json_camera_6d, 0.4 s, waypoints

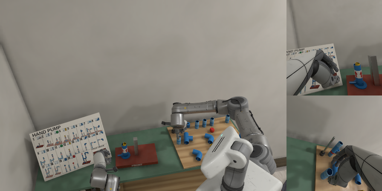R 231 248 1693, 6 81 58, 38 -56 74, 38, tips 14 24 135, 26 78 136, 7 78 135, -11 44 71. L -201 353 1515, 28 20 94, 48 82 -32, 12, tips 16 -37 134, 26 -64 135, 6 -65 135, -11 -44 71. Base. Camera 1300, -6 -81 -58
{"right": {"position": [0.231, 0.248, 1.693], "rotation": [-0.923, -0.180, 0.340, 0.381, -0.556, 0.739], "gripper": 0.038, "thumb": [0.014, 0.024, 0.135], "index": [0.026, 0.078, 0.136], "middle": [0.007, 0.078, 0.135], "ring": [-0.011, 0.044, 0.071]}, "left": {"position": [-0.201, 0.353, 1.515], "rotation": [0.833, -0.535, -0.138, 0.475, 0.821, -0.315], "gripper": 0.012, "thumb": [0.016, -0.037, 0.134], "index": [0.026, -0.064, 0.135], "middle": [0.006, -0.065, 0.135], "ring": [-0.011, -0.044, 0.071]}, "base": [0.000, 0.000, 0.000]}

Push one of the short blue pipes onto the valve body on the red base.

{"right": {"position": [0.231, 0.274, 1.713], "rotation": [-0.927, -0.182, 0.328, 0.372, -0.560, 0.740], "gripper": 0.038, "thumb": [0.014, 0.024, 0.135], "index": [0.026, 0.078, 0.136], "middle": [0.007, 0.078, 0.135], "ring": [-0.011, 0.044, 0.071]}, "left": {"position": [-0.201, 0.353, 1.514], "rotation": [0.833, -0.535, -0.138, 0.475, 0.821, -0.316], "gripper": 0.012, "thumb": [0.016, -0.036, 0.134], "index": [0.026, -0.065, 0.136], "middle": [0.006, -0.065, 0.135], "ring": [-0.011, -0.044, 0.070]}, "base": [0.000, 0.000, 0.000]}
